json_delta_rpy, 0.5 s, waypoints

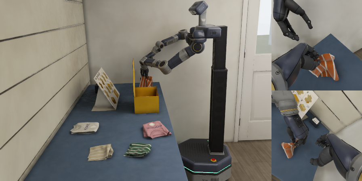R 524 -273 213, 8 3 -100, 95 29 8, 59, tips 14 9 124, 21 84 125, 4 84 125, -13 85 122, -27 87 110. L 530 -181 120, 1 -17 -98, -10 98 -17, 2, tips 16 -41 123, 21 -58 125, 4 -57 125, -13 -55 122, -28 -56 109. Base. Camera 260 2282 728, 15 -95 -29, -99 -14 -4

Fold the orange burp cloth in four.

{"right": {"position": {"x": -19.2, "y": -4.7, "z": -4.2}, "rotation": {"roll": -4.6, "pitch": -5.2, "yaw": 7.9}, "thumb": {"thumb_x": 0.2, "thumb_y": 0.6, "thumb_z": 0.0}, "index": {"index_x": 0.0, "index_y": 0.2, "index_z": 0.0}, "middle": {"middle_x": 0.1, "middle_y": -0.6, "middle_z": 0.0}, "ring": {"ring_x": 0.0, "ring_y": 0.2, "ring_z": 0.0}, "little": {"little_x": 0.1, "little_y": 0.0, "little_z": 0.0}}, "left": {"position": {"x": -0.4, "y": -0.3, "z": 0.1}, "rotation": {"roll": 0.4, "pitch": -0.2, "yaw": 0.0}, "grip": 0.00, "thumb": {"thumb_x": 0.8, "thumb_y": -7.9, "thumb_z": -3.0}, "index": {"index_x": -0.3, "index_y": 6.0, "index_z": -1.9}, "middle": {"middle_x": 0.1, "middle_y": 1.2, "middle_z": -0.4}, "ring": {"ring_x": 0.1, "ring_y": 0.7, "ring_z": -0.2}, "little": {"little_x": 0.1, "little_y": -0.8, "little_z": 0.0}}, "base": {"forward": -0.3, "left": 0.1, "turn_left": 0.0}}
